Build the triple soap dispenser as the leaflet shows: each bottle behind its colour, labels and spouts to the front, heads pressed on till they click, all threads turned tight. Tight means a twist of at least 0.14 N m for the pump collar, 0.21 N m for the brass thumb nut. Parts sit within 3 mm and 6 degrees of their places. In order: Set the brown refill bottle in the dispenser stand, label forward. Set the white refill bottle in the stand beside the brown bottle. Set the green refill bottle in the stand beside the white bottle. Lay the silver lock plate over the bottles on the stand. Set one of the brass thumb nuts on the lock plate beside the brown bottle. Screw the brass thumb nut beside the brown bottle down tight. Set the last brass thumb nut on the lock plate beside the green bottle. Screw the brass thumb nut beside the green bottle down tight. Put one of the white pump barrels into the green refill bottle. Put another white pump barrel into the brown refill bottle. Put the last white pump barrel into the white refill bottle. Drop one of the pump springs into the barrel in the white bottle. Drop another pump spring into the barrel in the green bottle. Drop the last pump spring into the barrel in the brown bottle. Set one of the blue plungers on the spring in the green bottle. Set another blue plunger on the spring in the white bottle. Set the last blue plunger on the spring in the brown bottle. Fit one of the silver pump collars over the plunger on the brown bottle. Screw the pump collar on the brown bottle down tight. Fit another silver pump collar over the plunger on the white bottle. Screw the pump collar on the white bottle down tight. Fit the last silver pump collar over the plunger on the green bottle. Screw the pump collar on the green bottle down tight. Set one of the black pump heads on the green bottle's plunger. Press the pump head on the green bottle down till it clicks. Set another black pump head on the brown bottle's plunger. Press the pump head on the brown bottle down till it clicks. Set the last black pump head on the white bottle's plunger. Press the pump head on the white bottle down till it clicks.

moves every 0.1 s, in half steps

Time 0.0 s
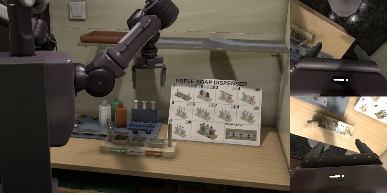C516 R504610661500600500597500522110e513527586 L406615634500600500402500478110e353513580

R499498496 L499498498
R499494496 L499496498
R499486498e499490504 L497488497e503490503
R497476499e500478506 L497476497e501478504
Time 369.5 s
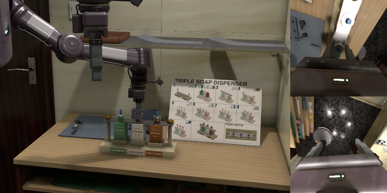C516 R475550462500600500516500401110e399467457 L494643661499600500501500400041e430563623

hold
hold
hold
L496498501500522500500
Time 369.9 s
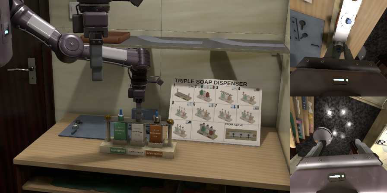C516 R475550462500600500516500401110e399467457 L494643661499600500500500400032e430563623

L496498501500564500500
L496498501500592500500e486518509
L496498501500600500500
L496498501500602500500
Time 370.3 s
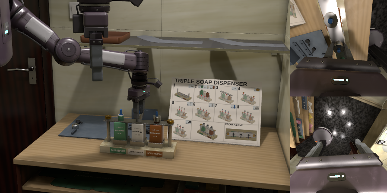C516 R475550462500600500516500401110e399467457 L494643661499600500442499418032e426567624

L497498503500602500500
L497498503500600500500
L497498503500600500500
L497498503500602500500
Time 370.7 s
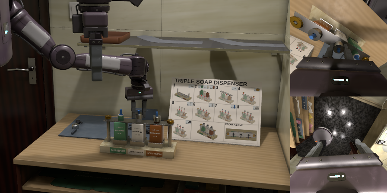C516 R475550462500600500516500401110e399467457 L494643661499600501401499483032e421573626

L497498503500600500500
L497498503500600500500
L497498503500600500500
L499498503500600500500
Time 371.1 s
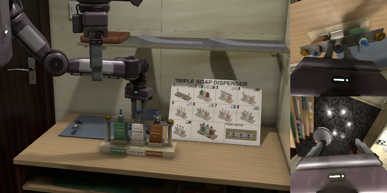C516 R475550462500600500516500401110e399467457 L494643661500600501418500558032e415578629

L499498503500600500500
L499498503500600500500
L499498503500600500500
L499498503500600500500
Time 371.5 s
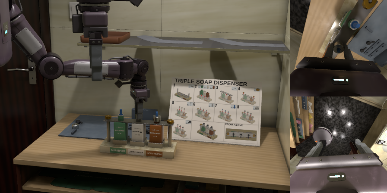C516 R475550462500600500516500401110e400467457 L494643661501600500483500598032e410582631

L499498503500600500500
L496498501499600498500
L496498501499600498500
L496498501500600500500
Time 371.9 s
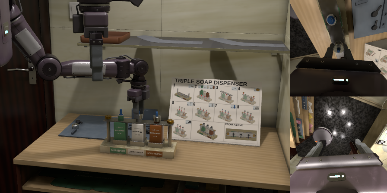C516 R475550462500600500516500401110e399467457 L494643661501600500557500582032e407583633

L496498501500600500500
L496498501500600500500
L496498501500600500500
L497498503499600498500
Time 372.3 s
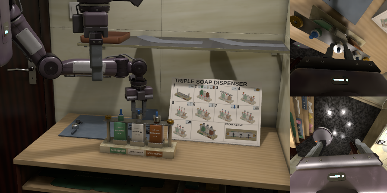C516 R475550462500600500516500401110e399467457 L494643661500600499598500518032e408582635

L497498503500600500500
L499498503500600500500
L499498503499600498500e516484520
L498498501499576498500
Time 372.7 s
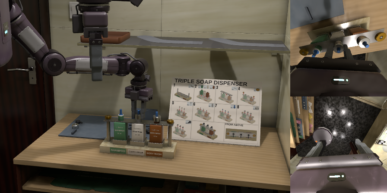C516 R475550462500600500516500401110e399467457 L494643661500600499582500443032e410579639

L498498501500536500500
hold
hold
hold
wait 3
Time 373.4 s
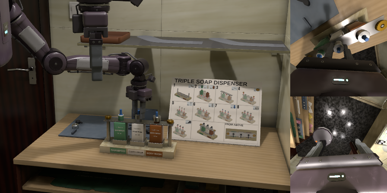C516 R475550462500600500516500401110e399467457 L494643661499600499572500431032e411579640

hold
L498498501499500498510
hold
hold
hold
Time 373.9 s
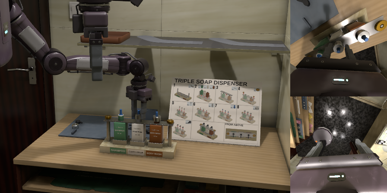C516 R475550462500600500516500401110e400467457 L494643661500600499572499431042e410579640

L498498501
hold
L496498501500476500500
L496498501500434500500
L496500499500408500500
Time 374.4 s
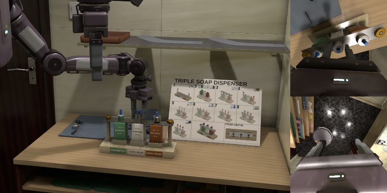C516 R475550462500600500516500401110e399467457 L494643661500600499587499450042e410580639

L496500501500400500500
L498498501500400500500
L498498501500400500500
L498498501500400500500
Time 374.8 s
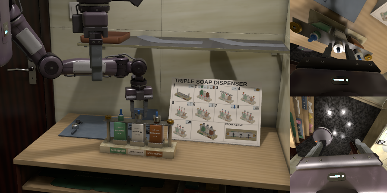C516 R475550462500600500516500401110e399467457 L494643661501600499597499525042e408582635

L496500501500400500500
L496500501500400500500
L496500501500400500500
L498498501501400502500
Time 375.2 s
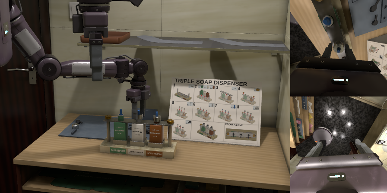C516 R475550462500600500516500401110e400467457 L494643661502600500551499586042e407583633

L499498503501400502500
L497498503500400500500
L496500501500400500500
L496498501500400500500e528484490
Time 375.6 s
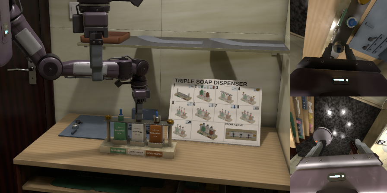C516 R475550462500600500516500401110e400467457 L494643661501600500475500597042e409582631

L497498503502400499500
L498498501500398500500
L496498501500400500500
L496498501500400500500
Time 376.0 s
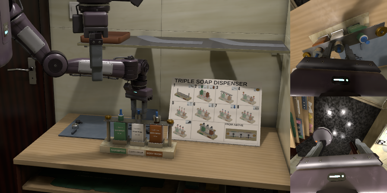C516 R475550462500600500516500401110e399467457 L494643661500600501414500551042e415578628

L496500501500400500500
L496498501500400500500
L496498501500400500500
L496498501500400500500
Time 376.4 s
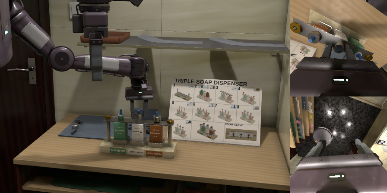C516 R475550462500600500516500401110e399467457 L494643661500600501403500475042e422572625

L497498499500400500500
L496498501500400500500
L496498501500400500500
L496498501500400500500
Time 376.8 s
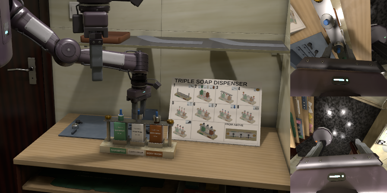C516 R475550462500600500516500401110e399467457 L494643661499600500449500414042e427566623

L498496501500402500500
L496498501500424500500
L496498501500464500500
hold
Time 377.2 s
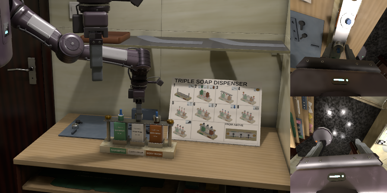C516 R475550462500600500516500401110e399468457 L494643661499600499501499400042e430563623

L496498501500500500500
L496498501500500500486
hold
hold
hold
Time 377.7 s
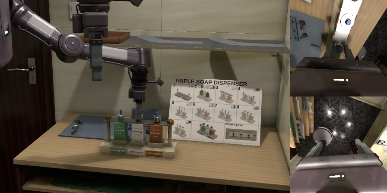C516 R475550462500600500516500401110e399468457 L494643661499600500501500400033e430563623

hold
hold
L496498499500524500500
L496498501500566500500
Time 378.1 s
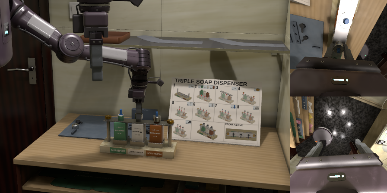C516 R475550462500600500516500401110e399468457 L494643661499600500486500401032e430563623

L496498501500592500500e486518507
L496498501500600500500
L496498501500602500500
L496498501500600500500
